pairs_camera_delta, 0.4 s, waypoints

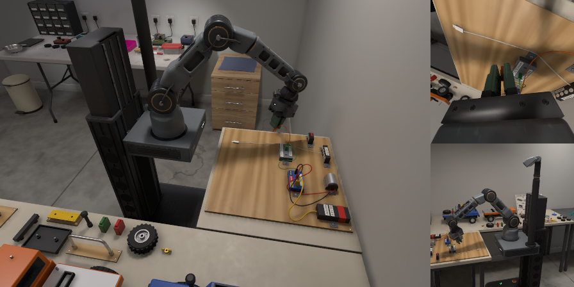R 250 -80 1051, -28 82 50, 91 5 42, 10. Base. Camera 707, -1 -78 -63

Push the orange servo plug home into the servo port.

position x=+36 y=+20 z=-3 rotation rx=-15.9 ry=+19.5 rz=-0.3 grip=-10 | base forward=+0 left=+0 turn_left=+0.0
